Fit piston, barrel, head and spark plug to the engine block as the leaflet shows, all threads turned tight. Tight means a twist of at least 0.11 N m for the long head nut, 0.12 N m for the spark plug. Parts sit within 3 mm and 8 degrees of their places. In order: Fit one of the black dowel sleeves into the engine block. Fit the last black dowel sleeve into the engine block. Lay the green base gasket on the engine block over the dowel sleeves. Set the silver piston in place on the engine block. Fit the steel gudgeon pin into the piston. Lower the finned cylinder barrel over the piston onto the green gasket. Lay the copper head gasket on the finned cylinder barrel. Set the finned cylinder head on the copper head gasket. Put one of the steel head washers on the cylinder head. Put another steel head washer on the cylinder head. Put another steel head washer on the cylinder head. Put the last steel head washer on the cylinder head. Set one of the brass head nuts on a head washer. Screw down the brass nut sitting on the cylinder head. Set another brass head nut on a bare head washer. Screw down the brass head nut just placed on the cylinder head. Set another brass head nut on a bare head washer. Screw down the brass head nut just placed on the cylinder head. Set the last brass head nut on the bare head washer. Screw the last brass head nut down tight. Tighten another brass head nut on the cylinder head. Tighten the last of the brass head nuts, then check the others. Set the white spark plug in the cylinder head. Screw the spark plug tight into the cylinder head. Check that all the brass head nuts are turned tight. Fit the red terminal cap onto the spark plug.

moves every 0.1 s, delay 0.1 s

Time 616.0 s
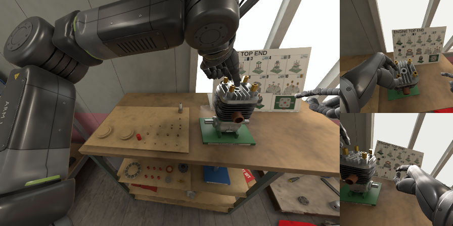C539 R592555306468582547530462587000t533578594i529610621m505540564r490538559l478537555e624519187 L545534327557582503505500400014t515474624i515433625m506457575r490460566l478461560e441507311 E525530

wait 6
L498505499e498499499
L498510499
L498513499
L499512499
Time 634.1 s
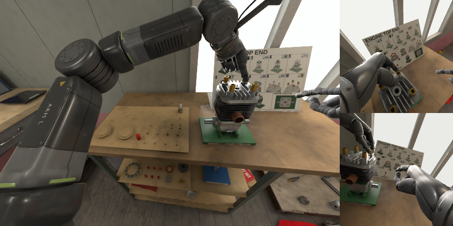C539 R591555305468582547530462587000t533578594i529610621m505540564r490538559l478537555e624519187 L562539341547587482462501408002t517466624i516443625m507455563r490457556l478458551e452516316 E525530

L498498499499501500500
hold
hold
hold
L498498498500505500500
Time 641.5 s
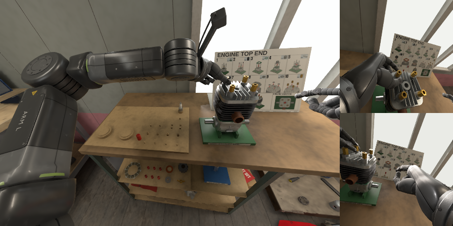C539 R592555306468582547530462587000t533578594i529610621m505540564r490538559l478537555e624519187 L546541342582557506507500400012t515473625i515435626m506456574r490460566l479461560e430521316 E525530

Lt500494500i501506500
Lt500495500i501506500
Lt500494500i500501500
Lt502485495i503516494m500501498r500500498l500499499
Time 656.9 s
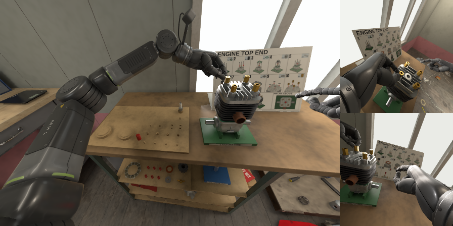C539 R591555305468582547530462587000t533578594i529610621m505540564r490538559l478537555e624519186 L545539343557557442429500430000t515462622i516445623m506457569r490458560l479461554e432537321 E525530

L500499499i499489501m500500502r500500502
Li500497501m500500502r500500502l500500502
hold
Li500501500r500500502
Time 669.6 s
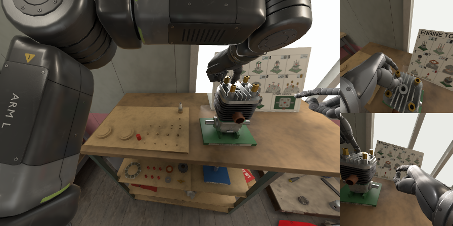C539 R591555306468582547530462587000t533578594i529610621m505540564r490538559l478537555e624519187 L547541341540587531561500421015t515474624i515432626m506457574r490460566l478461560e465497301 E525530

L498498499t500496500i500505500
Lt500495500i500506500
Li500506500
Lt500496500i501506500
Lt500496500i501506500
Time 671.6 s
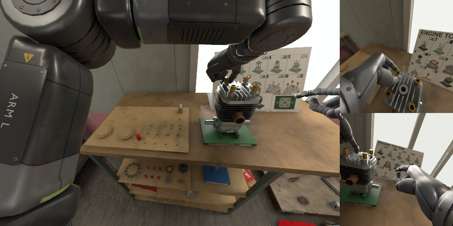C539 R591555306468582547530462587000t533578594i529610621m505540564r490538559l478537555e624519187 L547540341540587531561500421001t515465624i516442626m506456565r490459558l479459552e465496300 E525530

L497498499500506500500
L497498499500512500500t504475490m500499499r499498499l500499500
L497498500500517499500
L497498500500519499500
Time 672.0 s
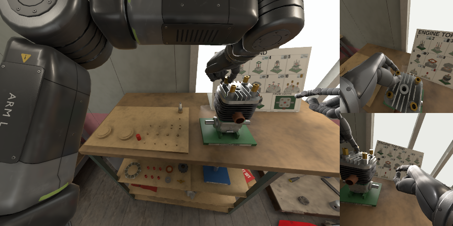C539 R591555306468582547530462587000t533578594i529610621m505540564r490538559l478537555e624519187 L547540341542587528554501416001t515465624i516442626m506456563r490458556l478459551e461497301 E525530

L497497500500519500500
L498497500500517500500
L498497499500513500500
L498497499500508499500e490502502
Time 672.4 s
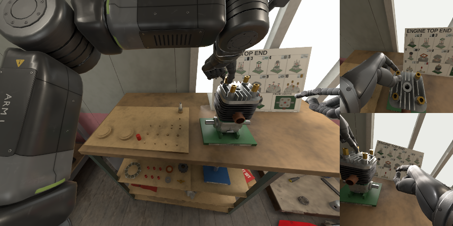C539 R591555306468582547530462587000t533578594i529610621m505540564r490538559l478537555e624519187 L547540341547587516532500405002t516465624i516443626m506455563r490457556l478458551e453500305 E525530

hold
hold
L498497498500501500500
hold
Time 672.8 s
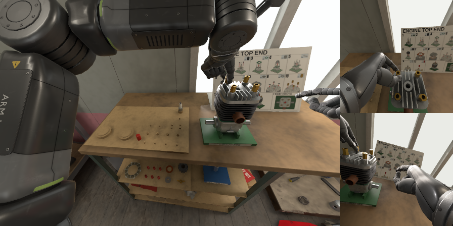C539 R591555305468582547530462587000t533578594i529610621m505540564r490538559l478537555e624519187 L547540341548586513526500403002t517465624i516443626m506455563r490457556l478458551e450500306 E525530

hold
L498498498500505500500
L498498499500510500500
L498497500500515499500t501475489
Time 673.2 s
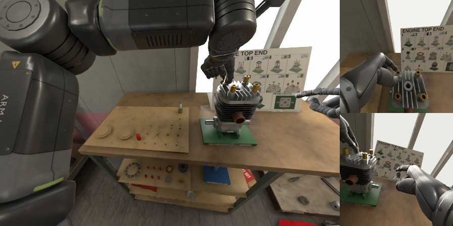C539 R591555305468582547530462587000t533578594i529610621m505540564r490538559l478537555e624519187 L547540341548587512523501403001t517465624i516442626m506455563r490457556l478458551e450500306 E525530

L498497500500517499500
L498497500500515499500
L498497499500511500500
L498497499500507500500
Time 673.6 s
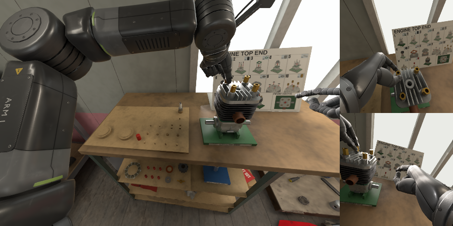C539 R591555305468582547530462587000t533578594i529610621m505540564r490538559l478537555e624519187 L547540341550587502503500400002t517465624i516443626m506455563r490457556l478458551e444504309 E525530

hold
hold
L498497499500504499500
L498498499500509500500
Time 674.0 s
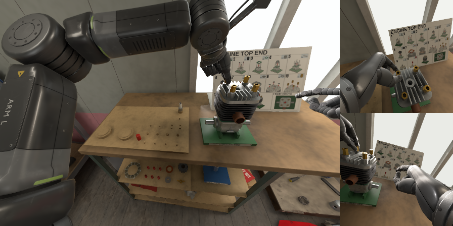C539 R591555305468582547530462587000t533578594i529610621m505540564r490538559l478537555e624519187 L547540341550587499498501400002t517465624i516442626m506455563r490457556l478458551e443506310 E525530

L498497500500514500500
L498497500500515500500e491510505
L499497500500514499500t499475489
L499497499500511499500
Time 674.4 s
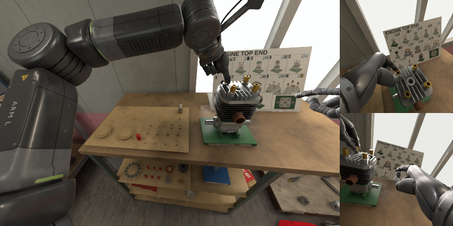C539 R591555305468582547530462587000t533578594i529610621m505540564r490538559l478537555e624519187 L547540341549587491481501402002t518465624i516443626m506455563r490457556l478458551e439509312 E525530

hold
hold
hold
L498497499499505500500
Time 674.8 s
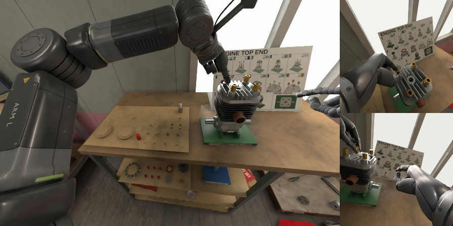C539 R591555305468582547530462587000t533578594i529610621m505540564r490538559l478537555e624519186 L547540341548587488474501404002t518465624i516442626m506455563r490457556l478458551e438511312 E525530

L498497499499508500500
L499497499500510500500
L499497499500509499500t497475489
hold
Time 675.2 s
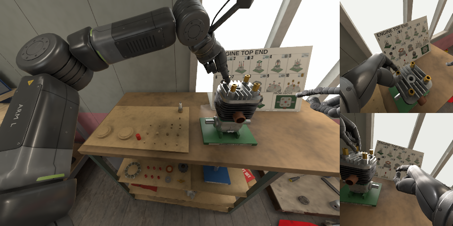C539 R591555305468582547530462587000t533578594i529610621m505540564r490538559l478537555e624519186 L547540341546587482463501407002t518466624i516442626m506455563r490457556l478458551e438513314 E525530

hold
L498497498500501500500
hold
hold
L498497499500503500500
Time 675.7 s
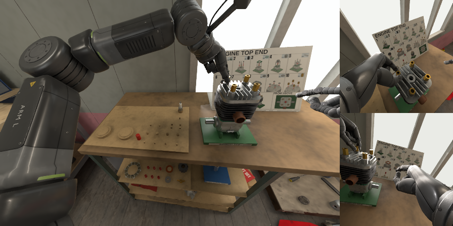C539 R591555305468582547530462587000t533578594i529610621m505540564r490538559l478537555e624519186 L547540341546587481462500408002t517466624i516442626m506455563r490457556l478458551e437514314 E525530

L498497499500507500500
L499497499500509500500
L499498499500510500500e500506503
L499497499500510500500
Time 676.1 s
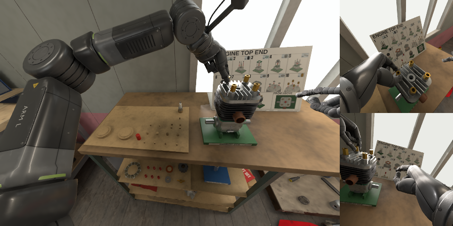C539 R591555305468582547530462587000t533578594i529610621m505540564r490538559l478537555e624519186 L547540341545587478456501410002t517466624i516442626m506455563r490457556l478458551e437515315 E525530

L498497499499508499500
hold
L498498498500502500500t496475489
hold
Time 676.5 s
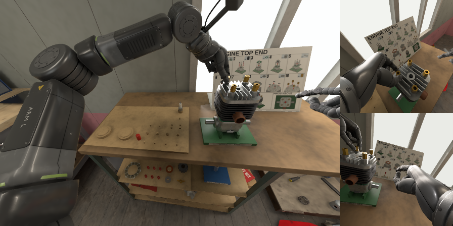C539 R591555305468582547530462587000t533578594i529610621m505540564r490538559l478537555e624519186 L547540341543586474447500415002t517466624i516442626m506455563r490457556l478458551e437517316 E525530

hold
L498498499500504500500
L498497499500507499500
L498498499499508500500
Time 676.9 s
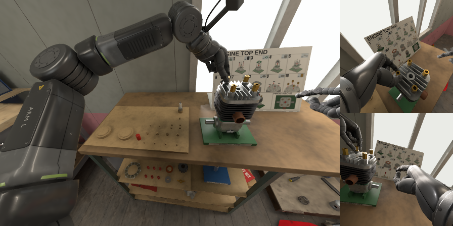C539 R591555305468582547530462587000t533578594i529610621m505540564r490538559l478537555e624519187 L547540341542587474446501416002t517466624i516442626m506455563r490457556l478458551e438518316 E525530

L496498502499507500500
hold
hold
hold
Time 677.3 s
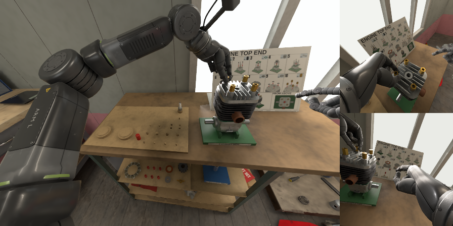C539 R591555306468582547530462587000t533578594i529610621m505540564r490538559l478537555e624519187 L548540341540586469438500422000t513464623i516444625m506455563r490457556l478458551e438520318 E525530

hold
L496498501t500488496i502513495
L498498499t500501500i500501500
L498498498i500499500
Lt500501500i500499500
Lt500502500i500499499
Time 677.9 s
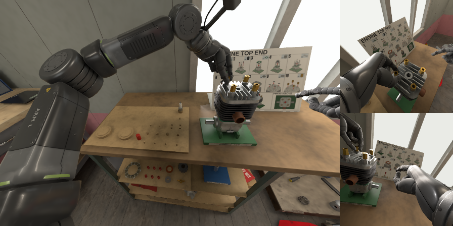C539 R591555306468582547530462587000t533578594i529610621m505540564r490538559l478537555e624519187 L548539340540586469438500422002t513465623i516441626m506455563r490457556l478458551e439520318 E525530

Lt500503500i500499499
Lt501509500i499491499m500502503r500500503l501502502
Lt501507501i499490500m500502505r500501504l500501503
Lt501505501m500501507r500502507l501502505
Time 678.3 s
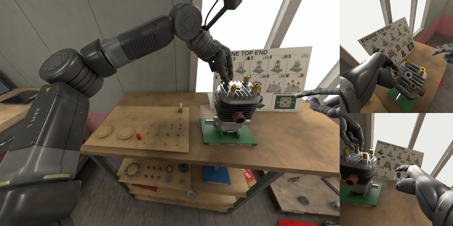C539 R591555305468582547530462587000t533578594i529610621m505540564r490538559l478537555e624519187 L548540340539586469438500422010t513471624i515436625m506456564r490458558l478459552e439520318 E525530

Li500498500m500500506l500501504
Lt501501500i500501500m500500503r500499503l500500503
Lm500500502r500500502l500500502
Lm500500502r500500502
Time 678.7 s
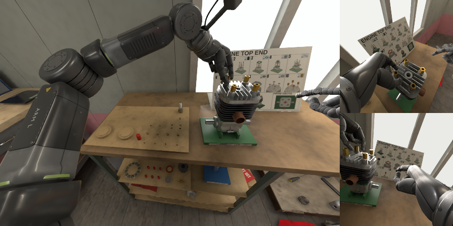C539 R591555306468582547530462587000t533578594i529610621m505540564r490538559l478537555e624519187 L548540340539586469438500422015t514474624i515431625m506457571r490459563l478460557e439520318 E525530

Lm500500502
Lm500500502r500501501l501500501
L499499500m500499502r500501501
hold
Ll500501501
L499499499
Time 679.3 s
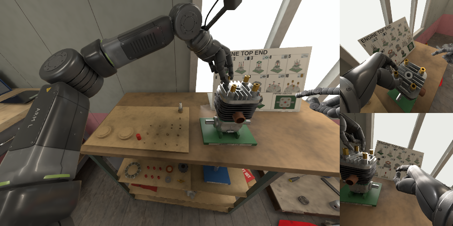C539 R591555306468582547530462587000t533578594i529610621m505540564r490538559l478537555e624519187 L548540340539586469438500422015t515474624i515432625m507457574r490460566l479461559e439520318 E525530

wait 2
L498499499501497500500t500498500i500502500
L498499499501493500500t501493499i501507499m500500498r500500498l501499499
L497499500500489500500t500498500i500502500m499500500r500499500l501500500
L497500499500486500500t500502500i499498500m500500501e497486493
